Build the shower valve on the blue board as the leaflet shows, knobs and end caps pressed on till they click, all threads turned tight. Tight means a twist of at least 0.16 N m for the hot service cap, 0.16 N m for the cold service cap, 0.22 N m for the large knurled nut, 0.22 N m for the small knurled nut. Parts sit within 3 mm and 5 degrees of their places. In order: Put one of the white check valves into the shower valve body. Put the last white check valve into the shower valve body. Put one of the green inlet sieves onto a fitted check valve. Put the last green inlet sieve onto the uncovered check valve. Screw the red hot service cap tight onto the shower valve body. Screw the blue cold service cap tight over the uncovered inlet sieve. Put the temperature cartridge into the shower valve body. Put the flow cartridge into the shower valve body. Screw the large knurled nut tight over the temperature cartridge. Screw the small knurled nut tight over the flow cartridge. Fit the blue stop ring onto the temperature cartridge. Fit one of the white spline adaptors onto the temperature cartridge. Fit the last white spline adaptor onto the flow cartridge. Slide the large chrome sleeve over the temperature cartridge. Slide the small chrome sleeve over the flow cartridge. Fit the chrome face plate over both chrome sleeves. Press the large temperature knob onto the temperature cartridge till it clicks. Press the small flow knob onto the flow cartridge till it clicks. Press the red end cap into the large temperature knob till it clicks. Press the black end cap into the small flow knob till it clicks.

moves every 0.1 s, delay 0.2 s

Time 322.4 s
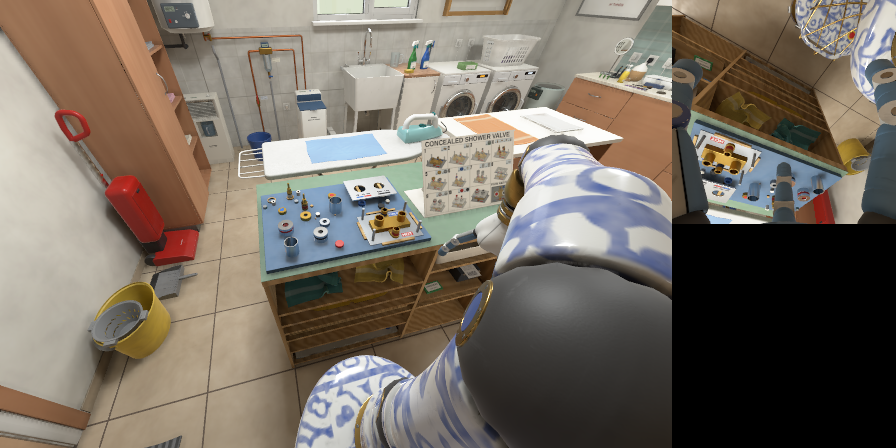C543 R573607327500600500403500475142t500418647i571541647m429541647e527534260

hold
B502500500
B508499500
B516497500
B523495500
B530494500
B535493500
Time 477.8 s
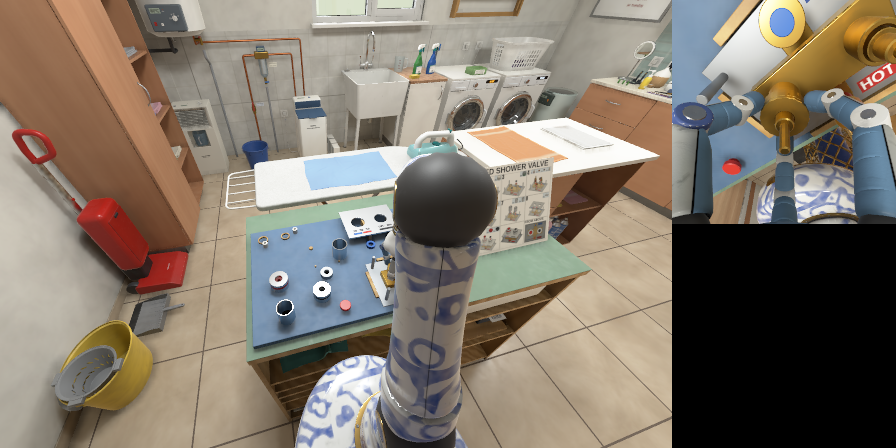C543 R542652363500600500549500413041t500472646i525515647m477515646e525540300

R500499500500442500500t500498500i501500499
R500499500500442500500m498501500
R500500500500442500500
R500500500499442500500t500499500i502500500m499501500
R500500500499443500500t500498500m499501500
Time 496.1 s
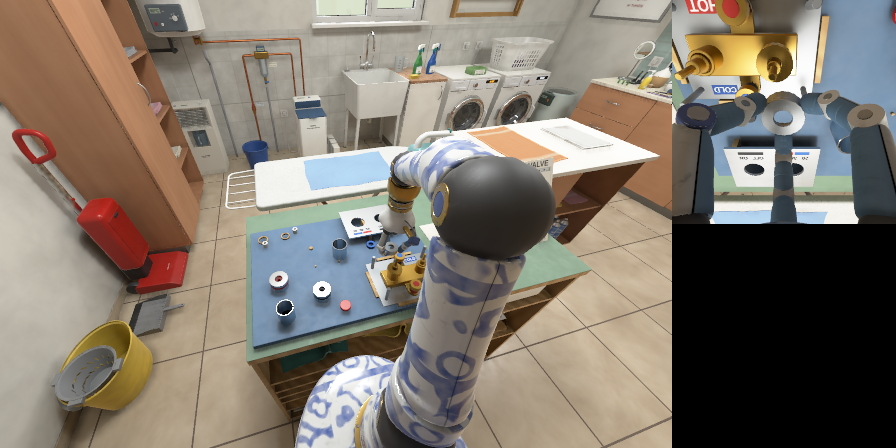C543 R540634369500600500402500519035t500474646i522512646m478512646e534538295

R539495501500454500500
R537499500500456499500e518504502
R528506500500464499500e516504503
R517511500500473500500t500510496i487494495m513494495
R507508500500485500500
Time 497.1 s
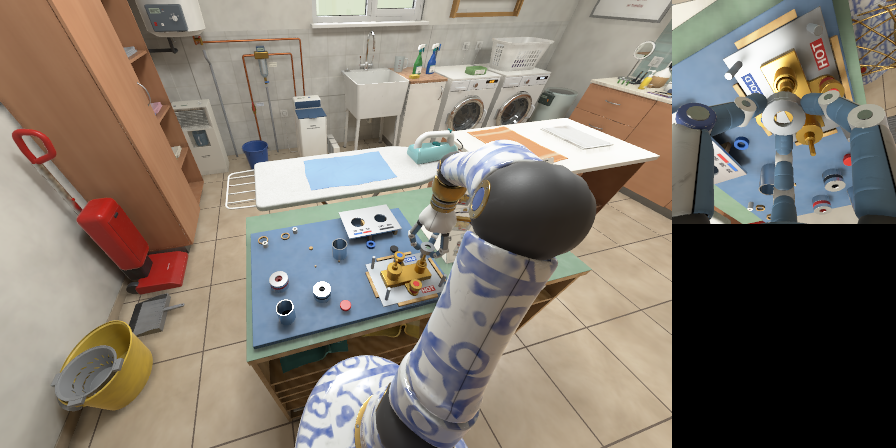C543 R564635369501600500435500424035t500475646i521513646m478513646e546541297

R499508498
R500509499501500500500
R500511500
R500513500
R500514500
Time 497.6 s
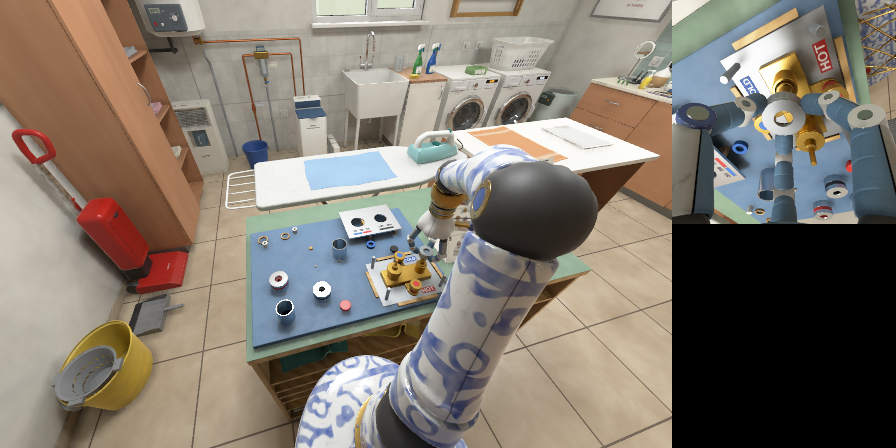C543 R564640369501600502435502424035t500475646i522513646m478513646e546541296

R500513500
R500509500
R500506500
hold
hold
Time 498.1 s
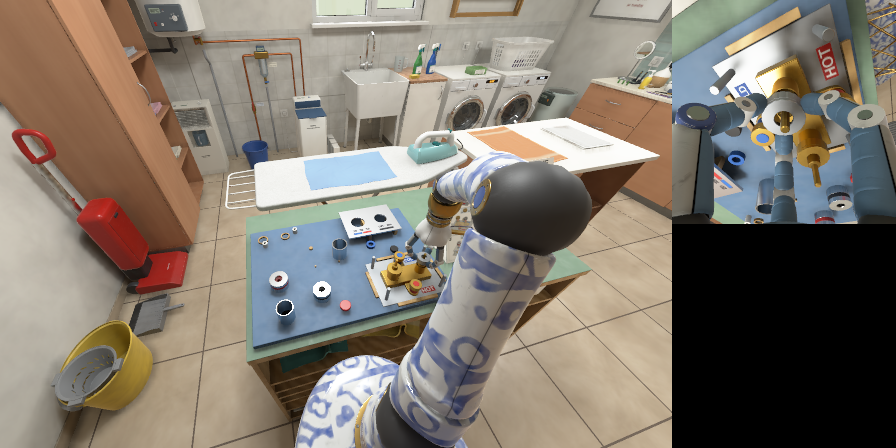C543 R564647369501600502435502424035t500475646i522513646m478513646e547542299

hold
R500501500
R500503500
R500504500
R500504500
R500504500
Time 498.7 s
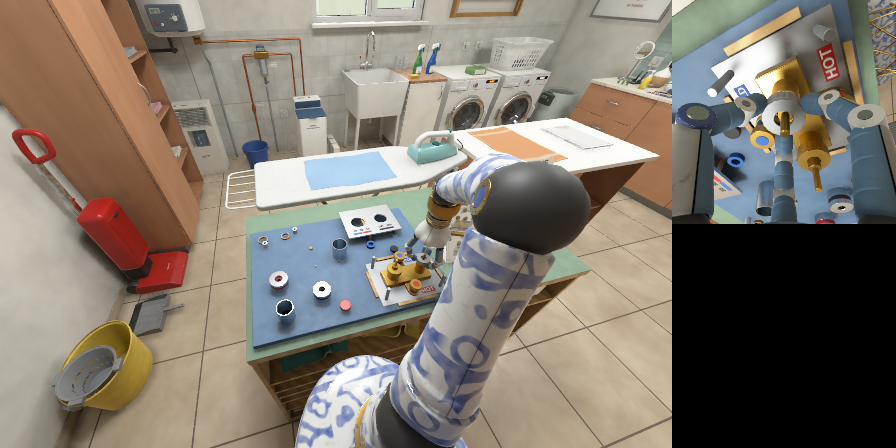C543 R564647369501600502435502424035t500475646i522513646m478513646e548542299

R500504500
R500504500
R500504500
R500503500
hold
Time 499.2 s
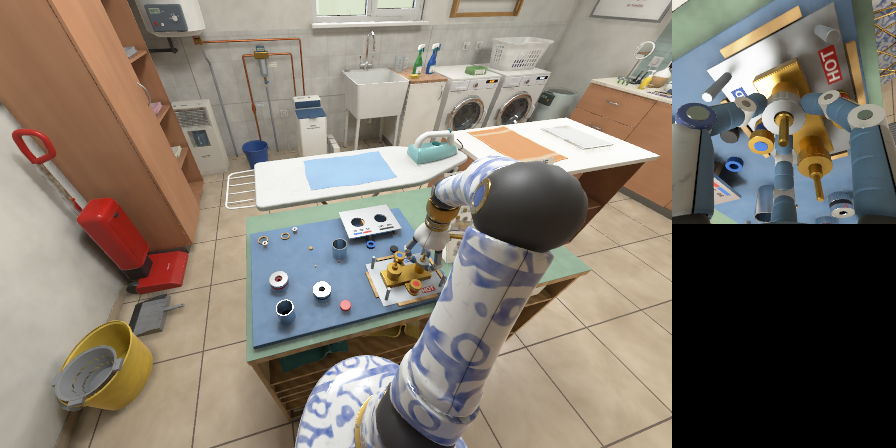C543 R564650369501600502435502424035t500475646i522513646m478513646e548543301

hold
R500500500500525500500
R500500500500550501500
R500500500500557501500
R500500500500558501500t500508497i486494494m513493494
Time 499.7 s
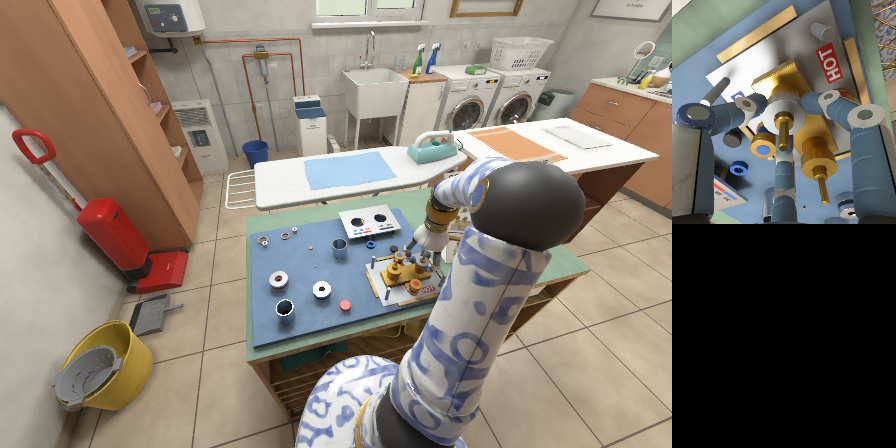C543 R564651369501600502424502435035t500475646i522513646m478513646e548543301

R499500500499558500500
R500500500499558500500
R500501500500559500500
R500500500500558500500
R500500500500557500500
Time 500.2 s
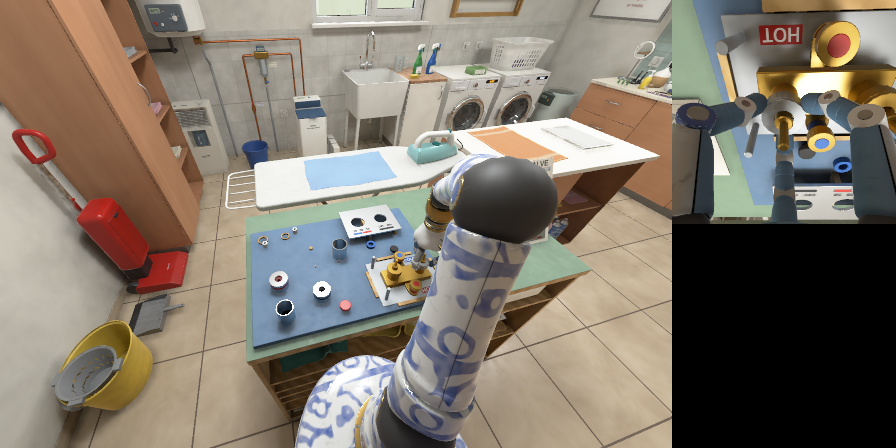C543 R564651369501600500408500539035t500475646i522513646m479513646e543543303

R500500500500558500500
R500500500500558500500
R499500500500557500500
R499500500501558500500
R500500500501558499500
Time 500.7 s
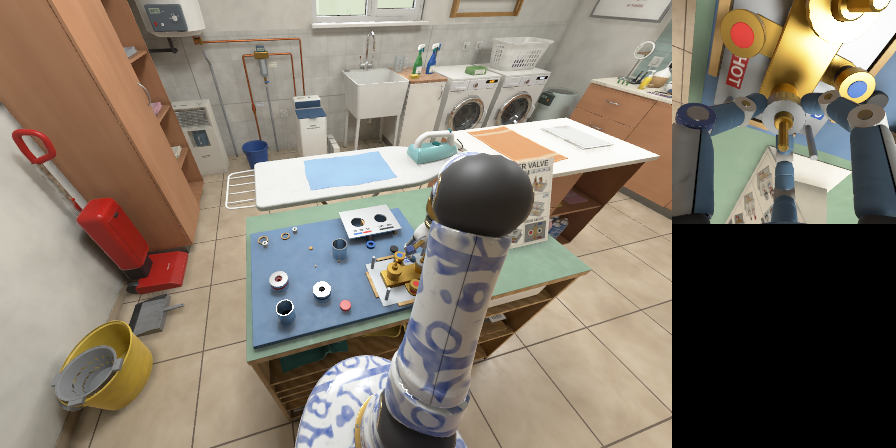C543 R564651369500600500496500600035t500475646i522513646m479513646e538543306

R499500500500558500500
R499500500500558500500
R500500500500557500500
R499500500500557500500
R499500500500558499500
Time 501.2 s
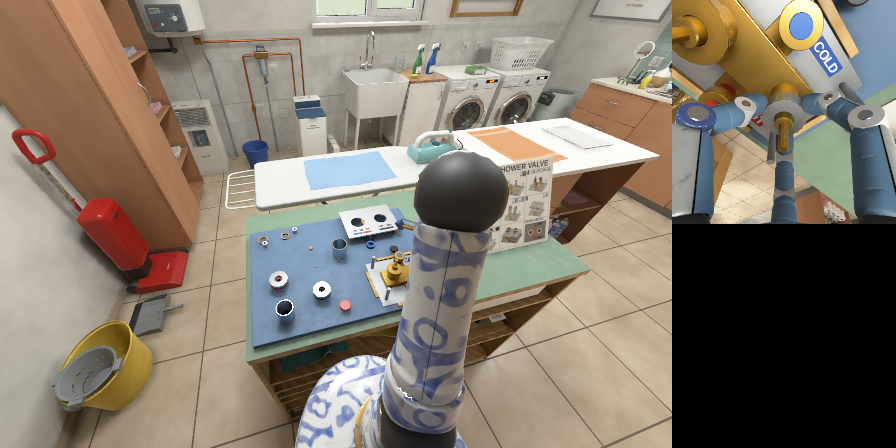C543 R564651369500600500589500547035t500475646i521513646m478513646e533544308

R499500500500558499500
R499500500500559500500
R499500500500558500500t500506498i489496496m510493496
R499500500500558500500t500502500i496498499m503498499
R499500500500549500500t500499500i500499500m499500500
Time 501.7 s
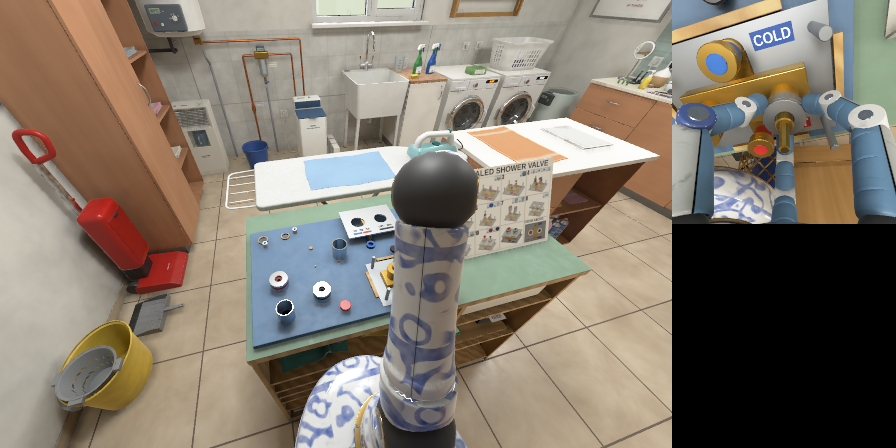C543 R564651369500600500581500441035t500475646i522513646m479514646e527545310

R499501500499507500500t500499500i501500500
R500501500499465500500t500498500i500501500m498500500
R500500500500446500500t500497500i501501500m497501500
R500499500501442500500i501500499
R501500500500442500500t500499500i501500499m499501500
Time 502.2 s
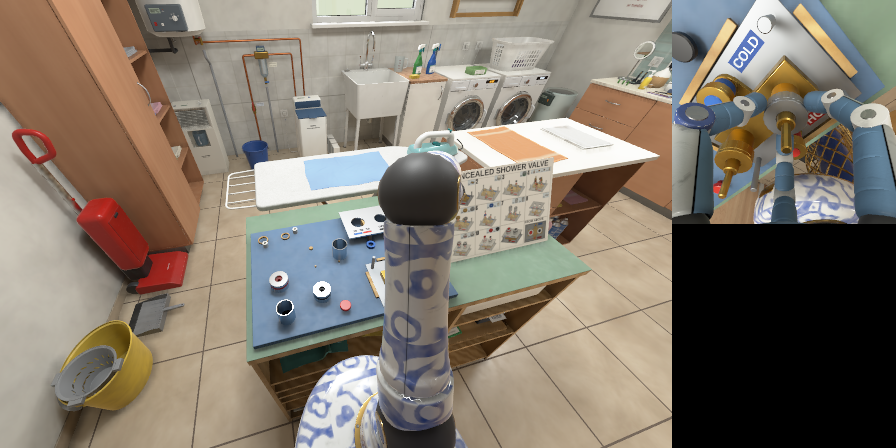C543 R564651369500600499554500416039t500474646i524515647m477514646e525546311

R501500499500443500500
R500500500500442501500t500499500m499500500
R500499500500442501500t500498500i501500500
R500499500500442500500i501500501
R500500500500443500500t500499501i501500501m499500501
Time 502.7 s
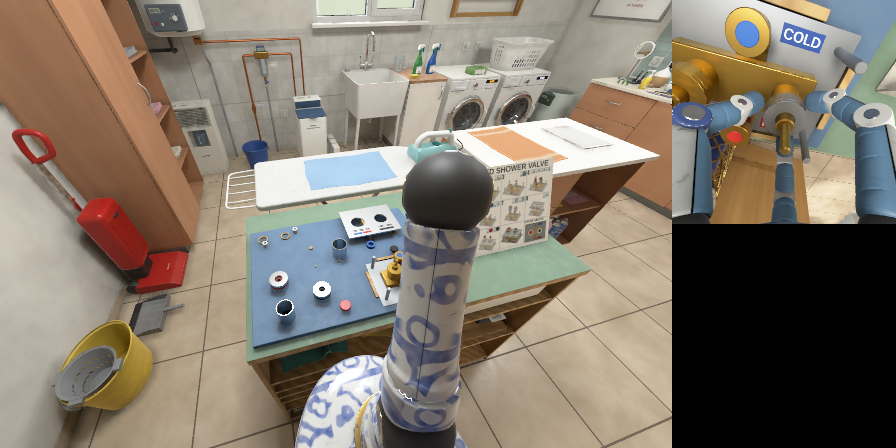C543 R564651369500600500599500512042t500471646i525515646m475515646e531544309

R501500500500442501500t500499501
R501500500500443501500i501500500m499500500
R500500500500443500500
R499500500500442500500
R500500500499442500500
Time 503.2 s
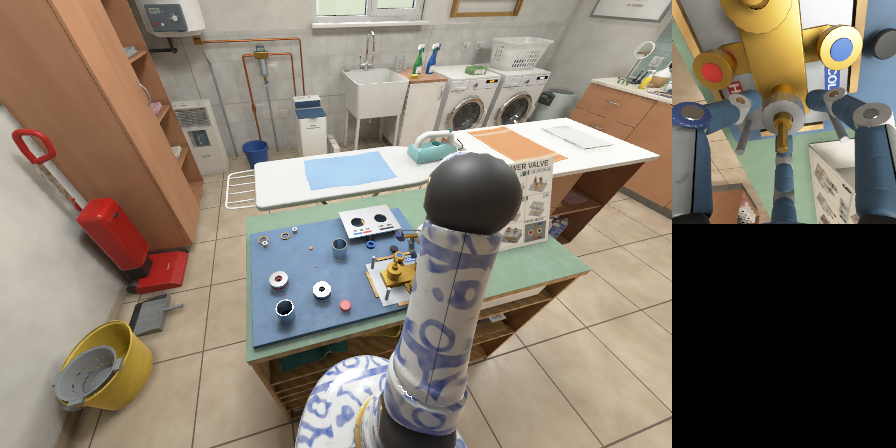C543 R564651369500600500532500595045t500469647i526515647m473515647e537543306

R501500499499443500500
R500500500500442501500
R500499500500442501500
R500500500500443500500
R500500500500442500500
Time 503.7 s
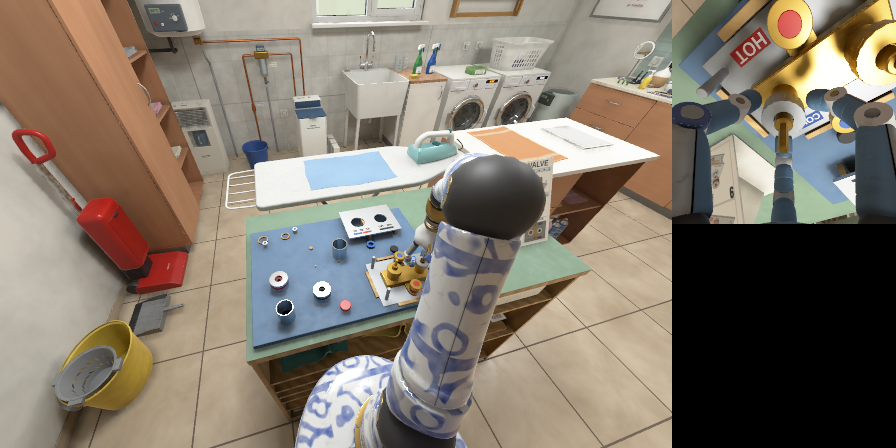C543 R564651369500600500429500570046t500469647i527515646m473515646e542543305

R500500500500442500500
R500500500500442500500t500503500i498499500m502499500
R500500500500442500500t500506500i496498500m504498500
R500500499500446501500i496498500
R500500499500467500500t500505500i496498500m504498500
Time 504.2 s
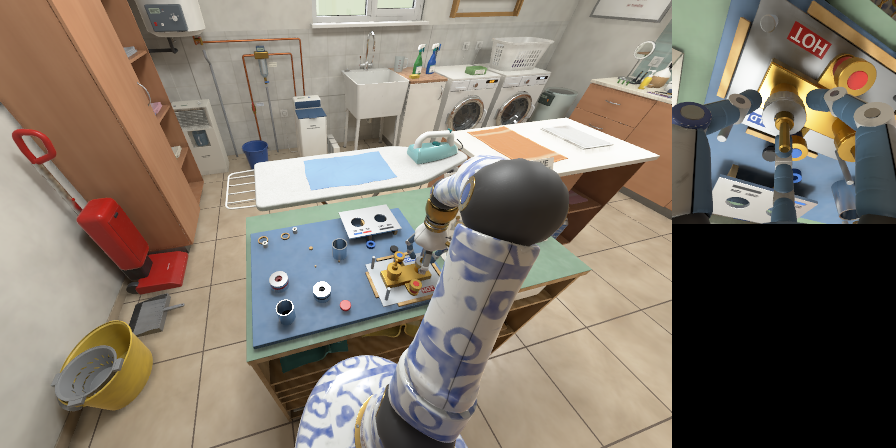C543 R564651369500600500406500467045t500470647i527515646m473515646e547544303

R500500500500489500500t500501499i496498500m504498500
Rt500505498i495497498m505498498
Rt500509496i491494496m510495496
R500500500500505500500i491495496m509495496
R500499500500525500500
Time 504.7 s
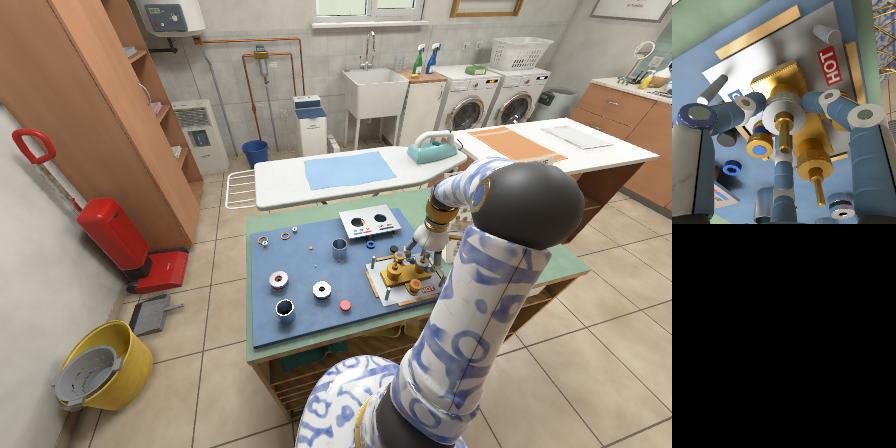C543 R564651369500600500435500424037t500474647i523513647m477513647e549544302

R500499500500547500500
R500499500500556499500m509494496
R500499500500557499500t500510497i489495496m510493496
R499499500500558500500i488494495m511492495
R499499500500558500500t500511496i487494494m512492494
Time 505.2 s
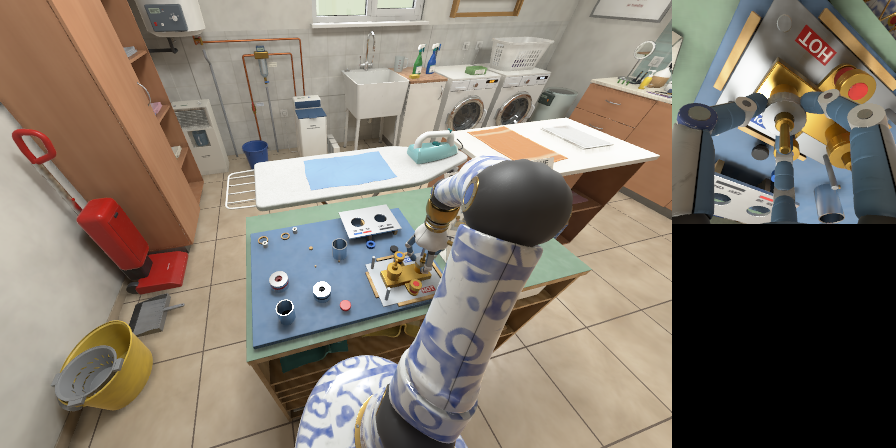C543 R564651369500600500403500474035t500475646i522512646m478513646e546544303

R499499500500559500500
R500499500500559499500
R500499500500558499500
R499499500500558500500
R499499500501558500500
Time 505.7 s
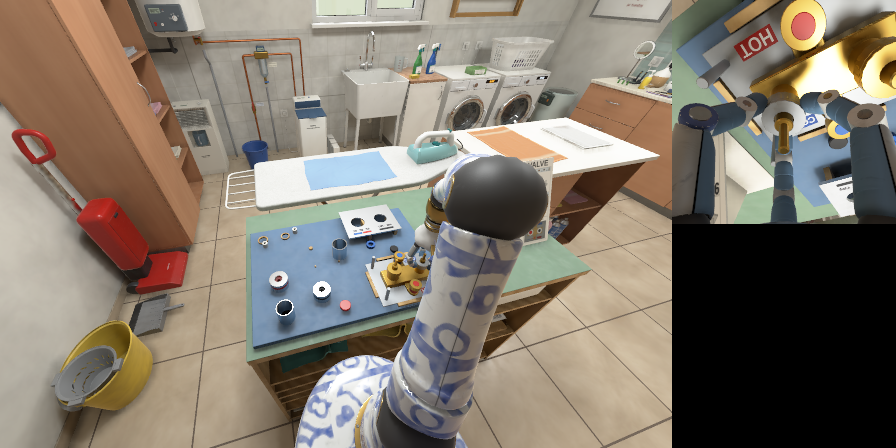C543 R564652369500600500435500576034t500475647i522512646m478513646e541543305

R500499500500557500500
R500499500500558500500
R499499500500558499500
R499499500500557499500
R500499500500558500500
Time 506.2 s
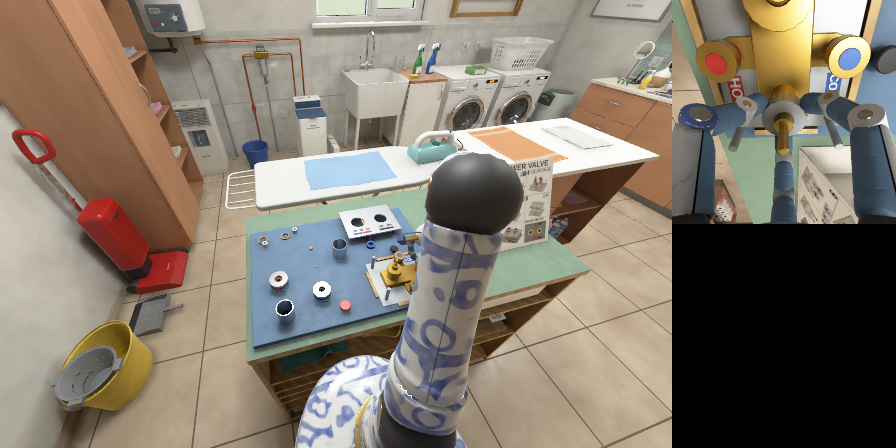C543 R564652369500600500541500591035t500475647i522512646m478513646e536544307

R500499500500558500500
R500499500500557499500
R500499500500557499500
R499499500500559499500
R499499500500559500500
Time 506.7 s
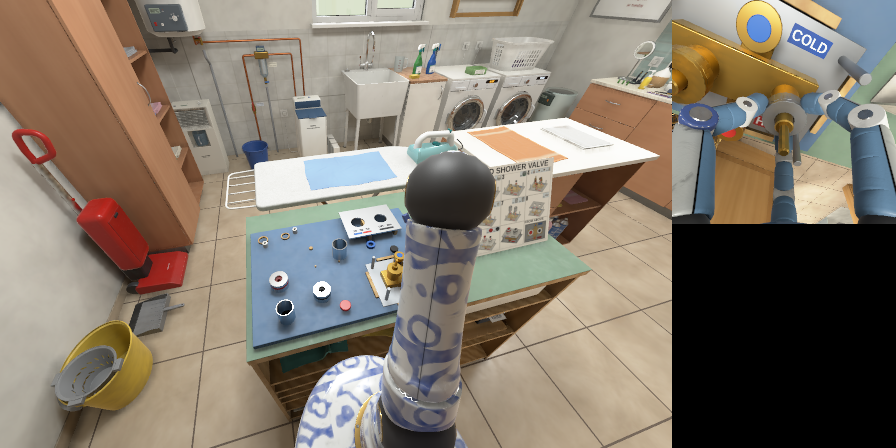C543 R564652369500600500600500504034t500476646i522513646m477513646e531544309

R500499500500557500500t500508497i491495496m510494496
R500499500500558499500t500502499i496498499m503497499
R499499500500550499500t500499500i500501500m499500500
R499499500500508500500t500498500i500501500m498500500
R500499499500464500500t500498500i500501500m498501500
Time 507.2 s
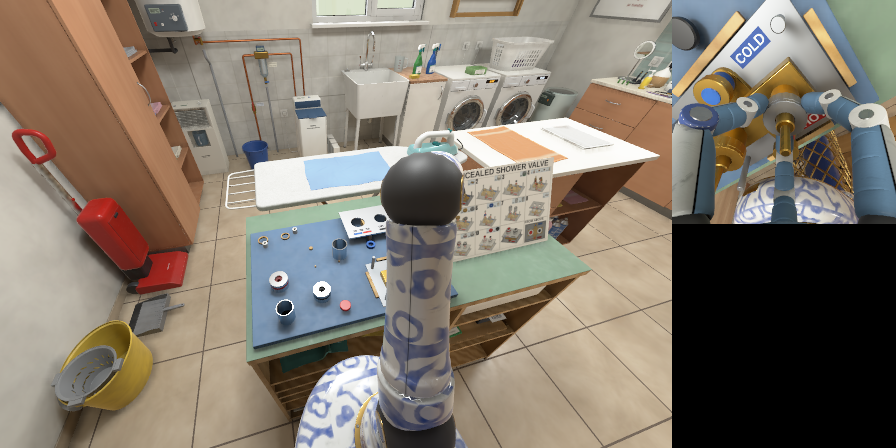C543 R564652369500600500547500412035t500476646i523513646m478514646e524546312

R501499499500446500500t500497500i501500500m498501500
R500500500500442500500t500497500i502500499m498501500
R500500500500442500500
R500500500500441501500t500498500i501500500
R500500500500442501500m499501500
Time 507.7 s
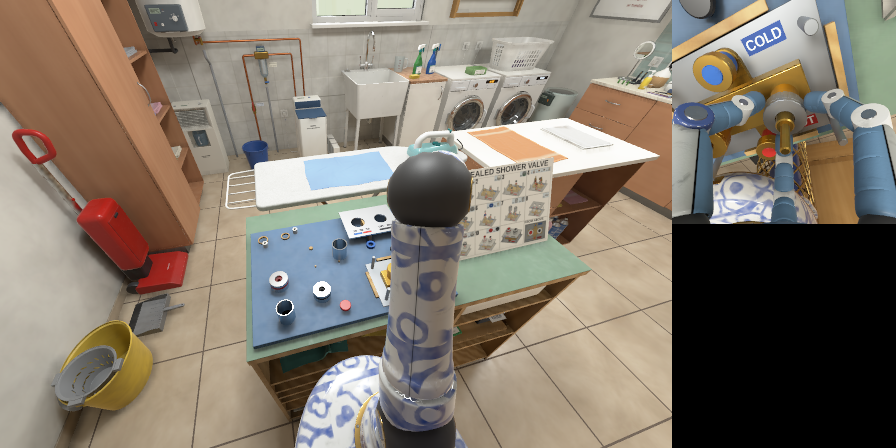C543 R564652369500600500585500447041t500472646i525515646m475514646e527545310

R500500500500443500500t500499500i501500501
R500499500500442500500t500499500
R501499500500442501500i501501500
R501500500500442501500
R500500500500443500500
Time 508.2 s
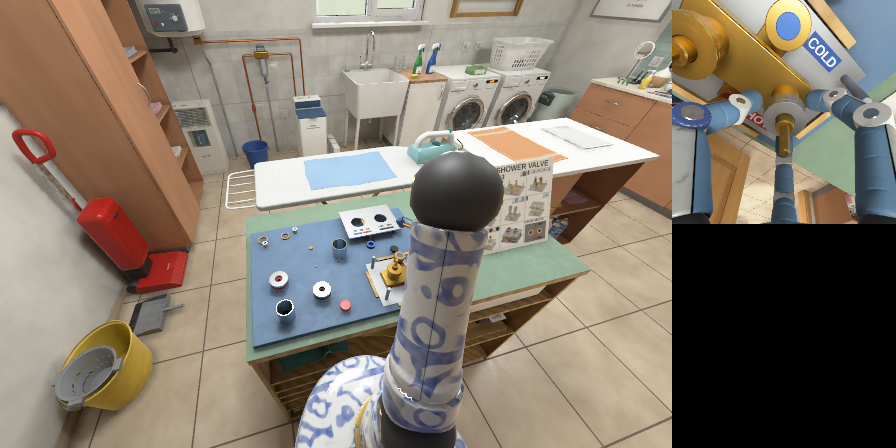C543 R564651369500600500584500554045t500470646i526515647m474515646e533544308

R499500500500442500500
R500500500499442500500
R501500500499442500500
R500500500500442501500
R500499500500442501500
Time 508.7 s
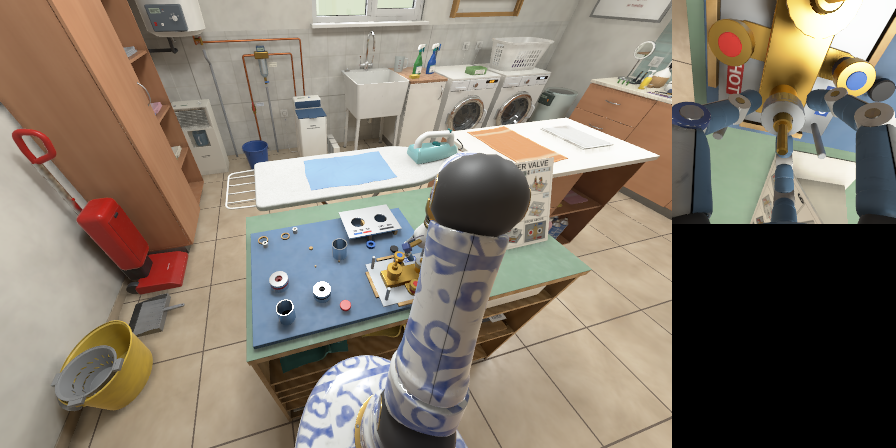C543 R564652369500600500488500599046t500469646i527516646m474515646e539543306

R500499499500442500500
R500500500500443500500
R500500500500442500500
R500500500500442500500
R500500500499442500500t500503500i498499500m502499500
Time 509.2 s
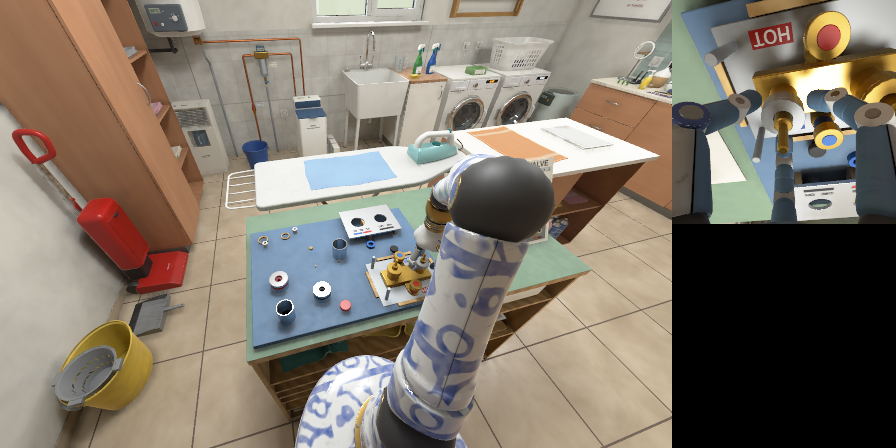C543 R564651369500600500406500533046t500469646i527516646m474515646e544543304

R500500500499443500500t500505500i496498500m504498500
R500500500500446501500
R500500499500468501500t500505500i496497500m504498500
R500500500500490500500t500500501i496497500m504497500
R500500500t500502499i498499499m502499499
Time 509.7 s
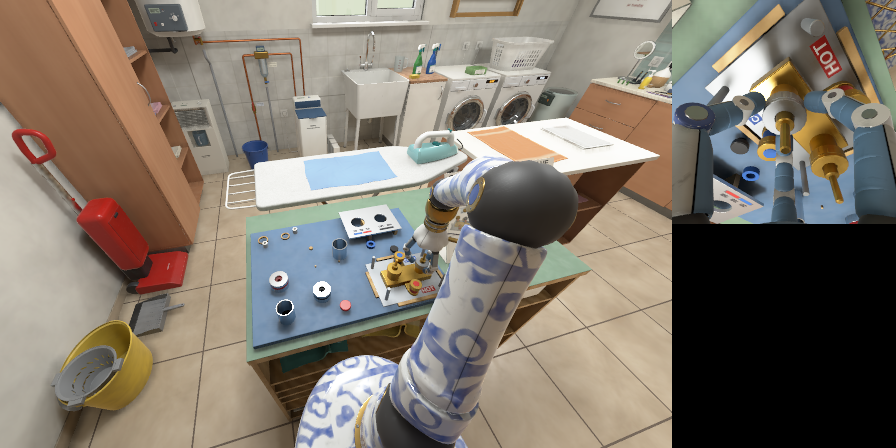C543 R564651369500600500428500431039t500473647i524514646m476514646e549544302

Rt500507497i494496497m507496497
R500500500500504500500t500512495i488493494m512493494
R500500500500525500500t500516493i483490491m517490491
R500500500501547500500i482490492m517489492
R500499500501556500500
